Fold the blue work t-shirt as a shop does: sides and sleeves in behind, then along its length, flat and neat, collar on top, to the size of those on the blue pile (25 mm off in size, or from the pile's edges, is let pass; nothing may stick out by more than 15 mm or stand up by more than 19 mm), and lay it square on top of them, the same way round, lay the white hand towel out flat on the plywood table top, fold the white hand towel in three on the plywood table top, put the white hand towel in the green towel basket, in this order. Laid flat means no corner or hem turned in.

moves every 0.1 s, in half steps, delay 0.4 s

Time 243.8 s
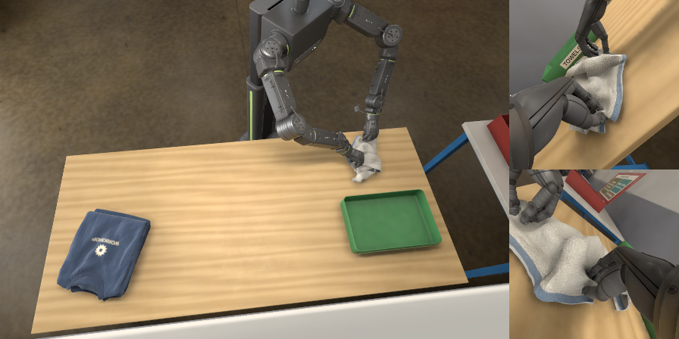C564 R635824417522597494593477472012t513521605i518547605m503544606r489542603l477540592e544743415 L653826451500599490501510599002t513474605i519460605m503459606r489460603l476460592e663734533

Rt505540478i498479490m501489494l500499500 Li496522487
hold
Rr500498499
Rt504538478i498479489m499488494 Lt506458476
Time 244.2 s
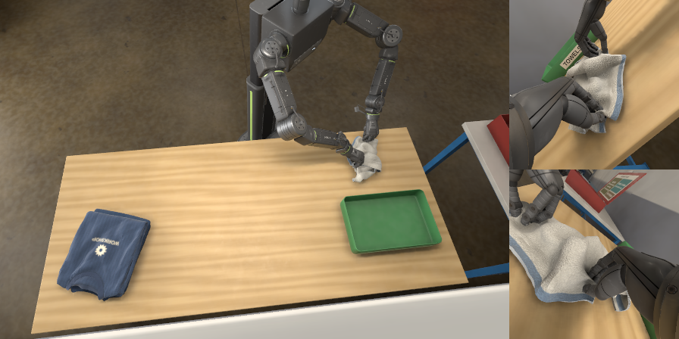C564 R635824417522597494593477472006t513526604i517546605m503544605r489540603l477541592e544743414 L653825451500599490501510599001t512473605i518459605m502459606r489460603l477461592e663734533

Rt504539478i497478489m498487494
R499492502500502500500 L499492502i496523487
R500480500500504500500i498477489 L499478502500496500500e505480496
R499466502500504500500m501486493 L499464502500494500500
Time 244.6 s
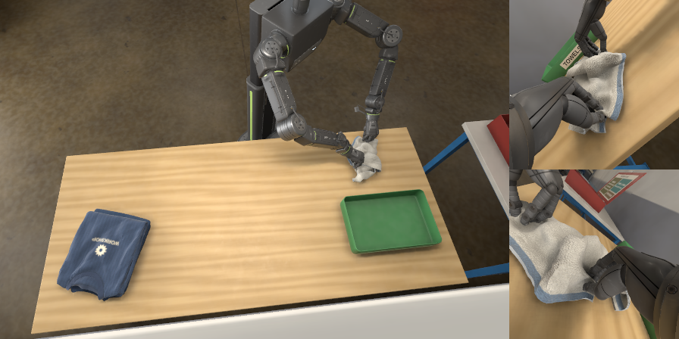C564 R635824417522597494593477472005t513527604i518546605m502544605r489540603l477540592e544743414 L653825451500599490501510599001t513473605i518459605m502459606r489459603l477461592e663734533

R499458502500506500500t504540478e502466488 L497456501500492500500
R495450502500508500500 L501450503498488499500
R487440500500510500500i497476488 L509438505496482500500
R479434500500514500500m502484492 L515430506494478499500
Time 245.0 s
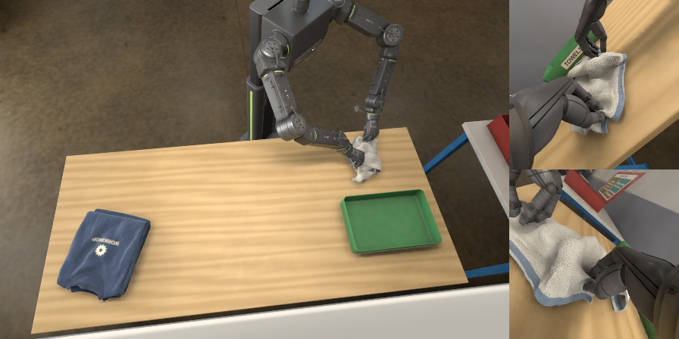C564 R636821417522597493593477471005t514527604i518545606m504544606r489540603l477540592e543741414 L653823451500599490499510599001t512473605i518459605m502459606r489459603l477461592e663732534

R475430500500516500500t504539477 L519426508494476499500
R473430499500516500500i497475487e478458482 L519426508494476499500
R474428498498516499500t505540477e475458482 L519426508494474499500
R474430498498516499500m503484491e474460484 L519426508492474498500
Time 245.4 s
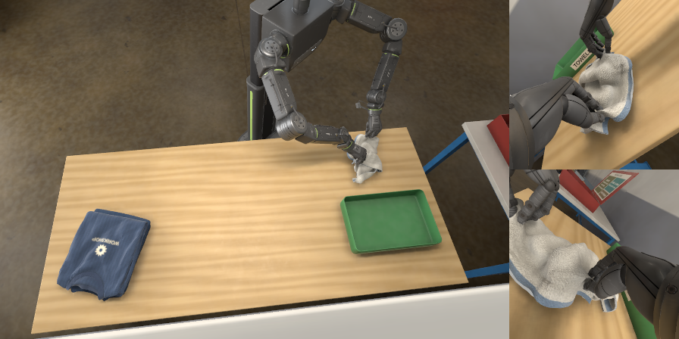C564 R634812417521597492591477466004t514528604i518546606m503544607r488540603l477540592e541735411 L654813452501599488490512599001t512473605i518459605m502459606r489459604l477461592e666727537

R474430498501516498500t505540477e480460487 L519426508492474498500
R474430498501516498500m503483491e477462488 L519426508492474498500e507468522
R473430499500516500500 L519426508494474499500
R479424498498514499500 L517422507493476496500
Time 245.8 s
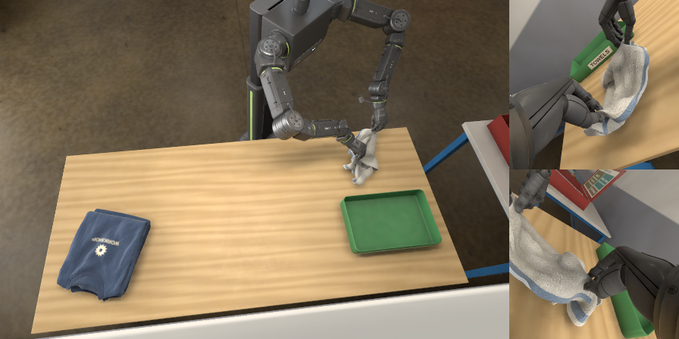C564 R630800417521597489587476458004t513529605i518545606m502544607r488540603l477540592e537728407 L657801452504599485476516596001t512473605i518459605m502459606r488459604l477461592e668722543

R485416494496512495500i497474487 L512414507491482495500
R492408494495510493500e483460493 L509408505488486493500m503514492
R495404493494510490500e487458495 L507404504488488493500
R497404494494510490500t505541476e488460496 L507404504486488493500
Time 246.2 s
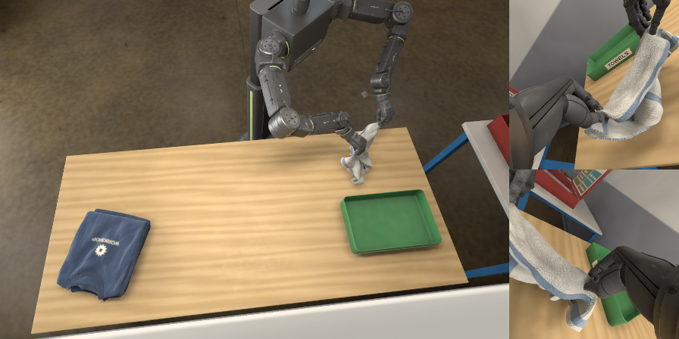C564 R625787416521597487582475449004t513528605i518545606m502544608r488541603l477540592e532722406 L661787453508598481461521590001t512473605i518459605m502459606r488459604l477461592e669716547

R498404492492510489500e488460498 L508404502486488493500e500462521
R498404492491510491500e489460499 L508404502486488493500e500462518
R498404492491508491500m503482490e493460501 L508404502488488493500e499460515
R498420495495506493500 L505420503489490494500
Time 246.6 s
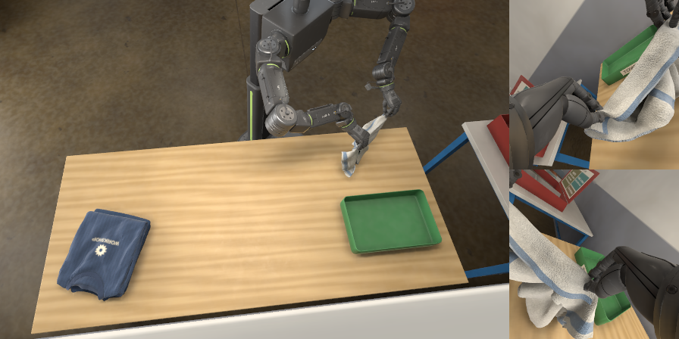C564 R625771414525595483578469445004t513528605i518545606m502544608r488541603l477540592e529715404 L663771454514596474455529585001t512472605i518459605m502459606r488459604l477461592e670711552

R497448496 L504450505
R496478498499502497500
L501494503
hold
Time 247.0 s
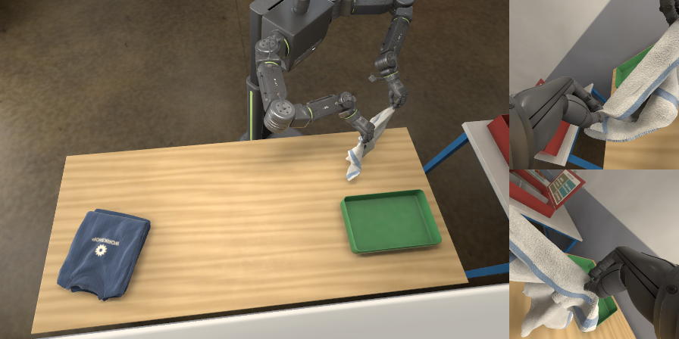C564 R625756413529593478574463444004t513528605i518545606m502544608r488541603l477540592e527708404 L664756453519593468451537579001t512472605i518459605m502458607r488459604l477461592e669704555

hold
R497500501 L499500502
hold
hold
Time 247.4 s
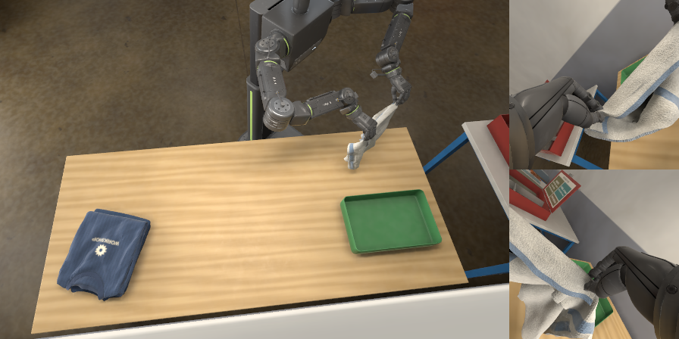C564 R625754412530593477573463443004t513528605i518545606m502544608r488541603l477540592e527707404 L665754454519593468451537579001t512472605i518459605m502458607r488459604l477461592e669703556

hold
hold
hold
hold
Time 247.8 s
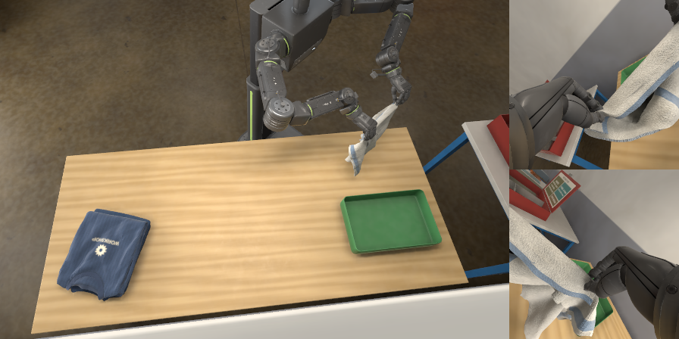C564 R625754413530593477573463443004t513528605i518545606m502544608r488541603l477540592e527707404 L665754454519593468451538579001t512472605i518459605m502458607r488459604l477461592e669703556

hold
hold
hold
hold
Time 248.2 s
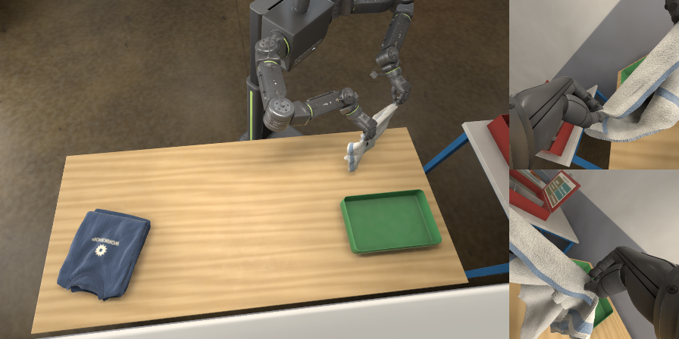C564 R625754413530593477573463443004t513529605i518545606m502544608r488541603l477540592e527707404 L665754453519593468451538579001t512472605i518459605m502458607r488459604l477461592e669703556

hold
hold
hold
hold
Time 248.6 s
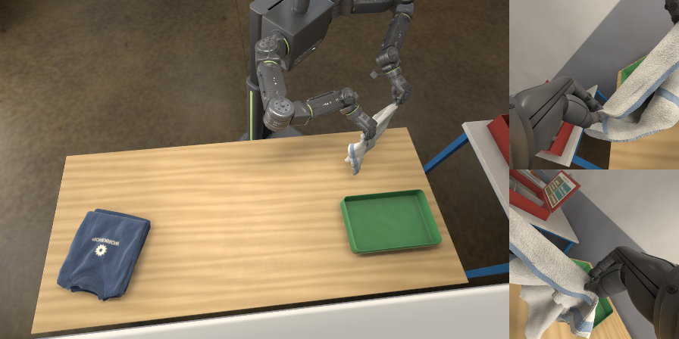C564 R625754413530593477573463443004t513529605i518545606m502544608r488541603l477540592e527707404 L665754453519593468451538579001t512472605i518459605m502458607r488459604l477461592e669703556

hold
hold
hold
hold
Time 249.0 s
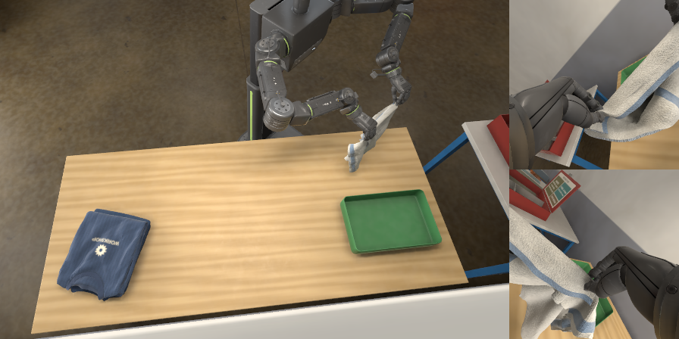C564 R625754413530593477573463443004t513529605i518545606m502544608r488541603l477540592e527707404 L665754453519593468451538579001t512472605i518459605m502458607r488459604l477461592e669703556

hold
hold
hold
hold
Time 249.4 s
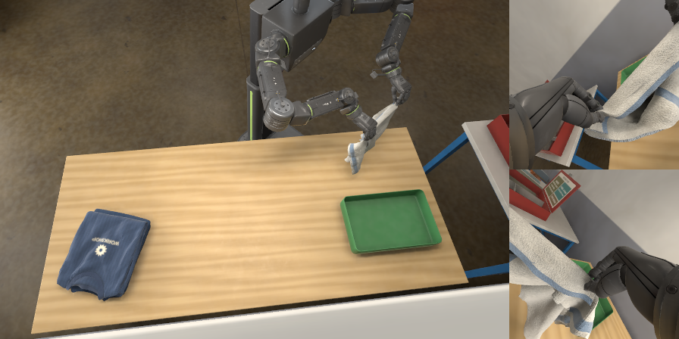C564 R625754413530593477573463443004t513529605i518545606m502544608r488541603l477540592e527707404 L665754453519593468451538579001t512472605i518459605m502458607r488459604l477461592e669703556

hold
hold
hold
hold
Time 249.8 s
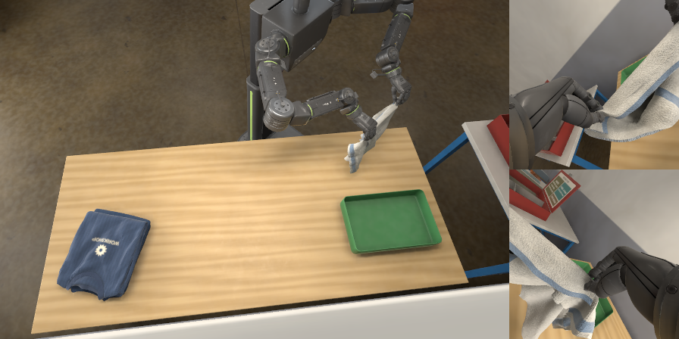C564 R625754413530593477573463443004t513529605i518545606m502544608r488541603l477540592e527707404 L665754453519593468451538579001t512472605i518459605m502458607r488459604l477461592e669703556

hold
hold
hold
hold
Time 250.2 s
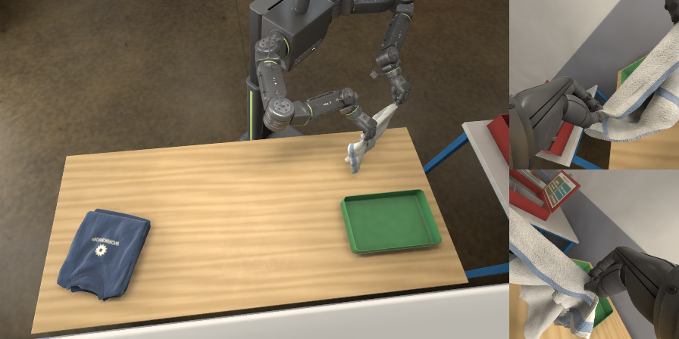C564 R625754413530593477573463443004t513529605i518545606m502544608r488541603l477540592e527707404 L665754453519593468451538579001t512472605i518459605m502458607r488459604l477461592e669703556

hold
hold
hold
hold
hold
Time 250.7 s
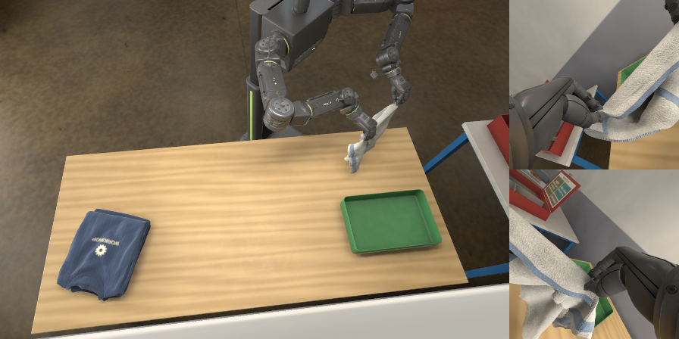C564 R625754413530593477573463443004t513529605i518545606m502544608r488541603l477540592e527707404 L665754453519593468451538579001t512472605i518459605m502458607r488459604l477461592e669703556

hold
hold
hold
hold
hold
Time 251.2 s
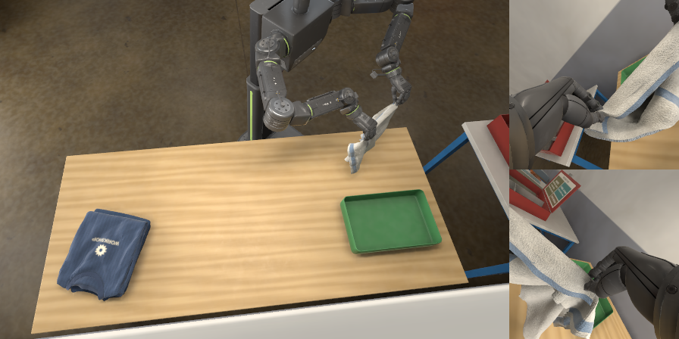C564 R625754413530593477573463443004t513529605i518545606m502544608r488541603l477540592e527707404 L665754453519593468451538579001t512472605i518459605m502458607r488459604l477461592e669703556

B500499499
B502497492
B505493480
B507487468
B510482456
B512478446
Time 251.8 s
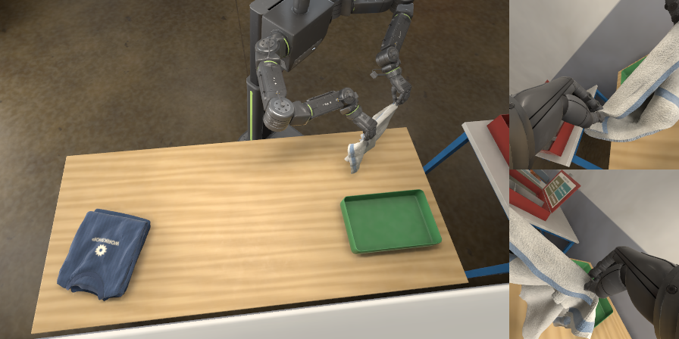C564 R625754412530593477573463443004t513529605i518545606m502544608r488541603l477540592e526707404 L664754453519593468451538579001t512472605i518459605m502458607r488459604l477461592e669703554

B514475437
B514472431
B515470426
B516469423
